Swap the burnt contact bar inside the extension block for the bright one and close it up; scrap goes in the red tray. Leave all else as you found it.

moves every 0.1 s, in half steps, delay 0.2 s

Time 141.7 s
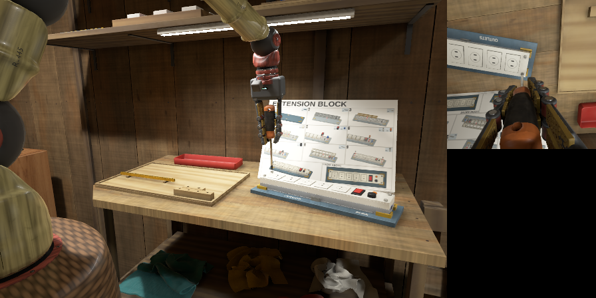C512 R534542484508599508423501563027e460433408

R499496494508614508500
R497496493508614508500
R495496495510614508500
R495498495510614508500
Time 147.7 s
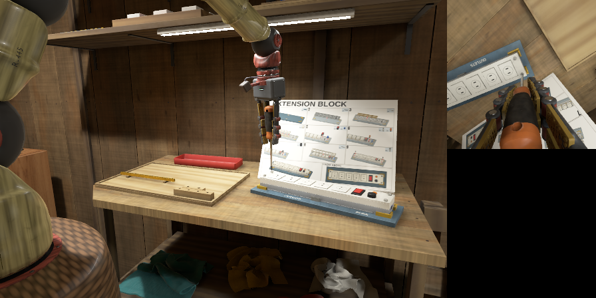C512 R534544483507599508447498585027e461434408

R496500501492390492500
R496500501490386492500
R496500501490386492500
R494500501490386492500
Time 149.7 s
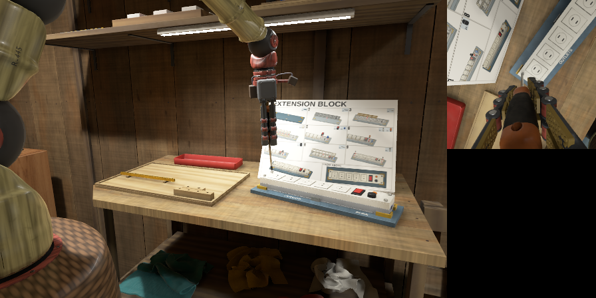C512 R532543483507599507498508400027e459433407

R543496471507596508500
R549496466507608508500
R549496464507612508500
R549496464507612508500
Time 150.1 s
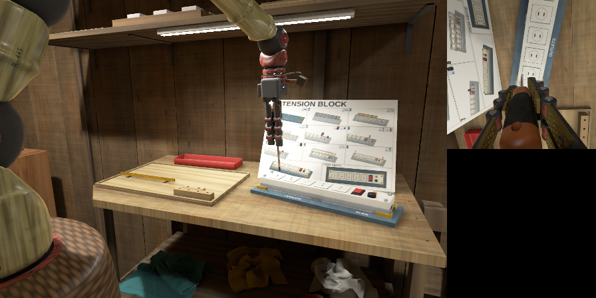C512 R540542478506600507436509423027e464435406

R549496464507612508500
R549494462505612507500
R547496461505612507500
R547496461505612507500
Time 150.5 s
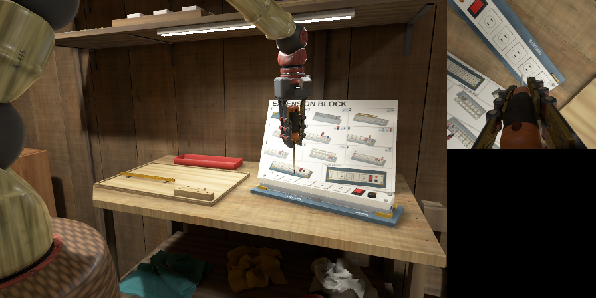C512 R551542470505600506400506497027e470437404

R548496459505614507500
R546496459503614505500
R544496458503612505500
R542496460503612505500
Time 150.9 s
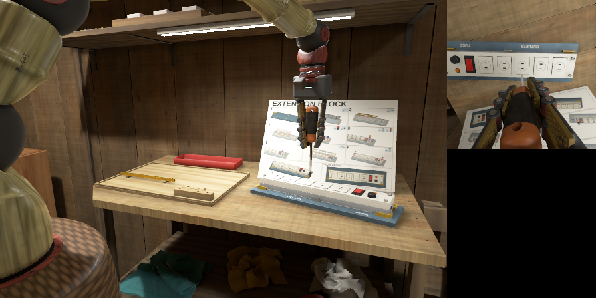C512 R562542462504600504432500573027e476440402

R542496460503614505500
R542496460503614505500
R542496460503612505500
R539496462503612505500
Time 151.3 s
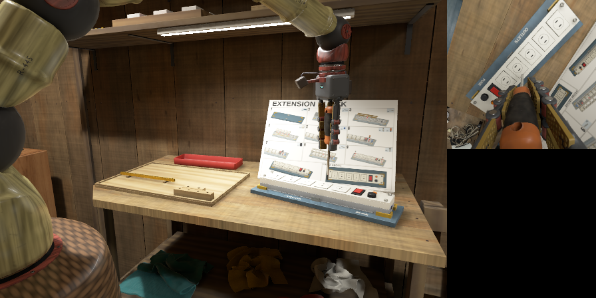C512 R571542455503600503500497600027e481443400

R537498463502614502500
R537496463502614502500
R536494465502612502500
R536496465502612502500
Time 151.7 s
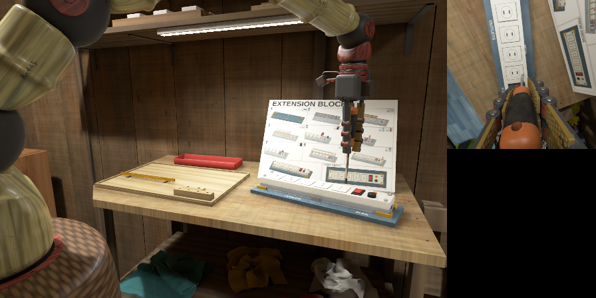C512 R580542446502600502575497566027e487447397

R538496465500614502500
R538496467500614502500
R537496469500614502500
R537496471500610500500
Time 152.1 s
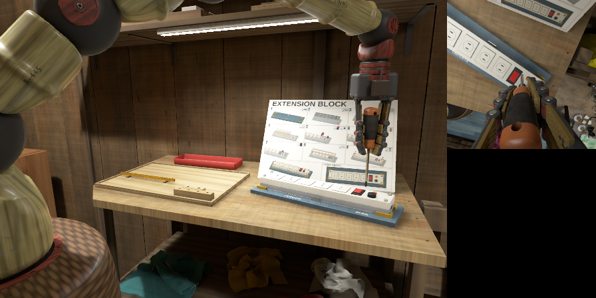C512 R590542438501600501597500476027e495454394

R532498474500594500500
R523500478500574500500
R511500488500542500500
hold
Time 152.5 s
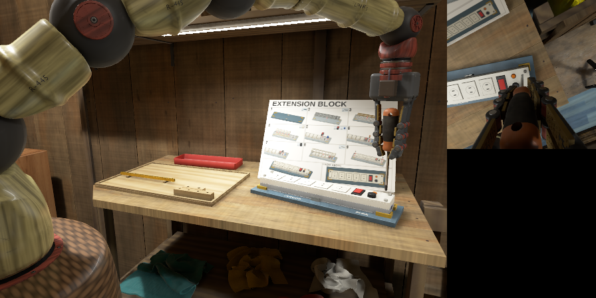C512 R598543433500600500558500419027e500460393

hold
hold
R496496499500500500500
hold
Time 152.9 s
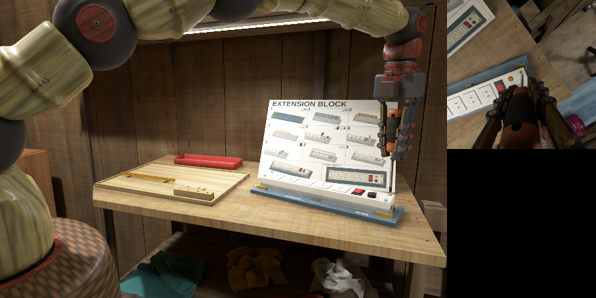C512 R598543432500600500554500416027e501461393

R498496502
R499498504
R501502504
R500506502
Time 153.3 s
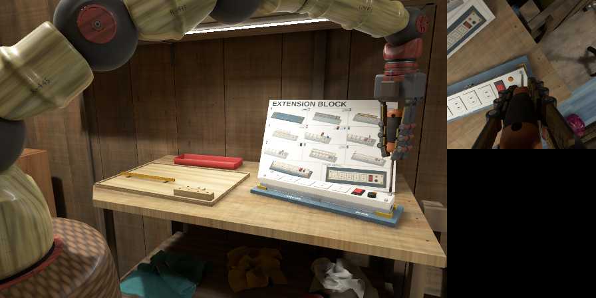C512 R599543433500600500553500415027e501461393

R498504500500476500500
R497500497500430500500
R497500493498398498500
R499498494498390498500
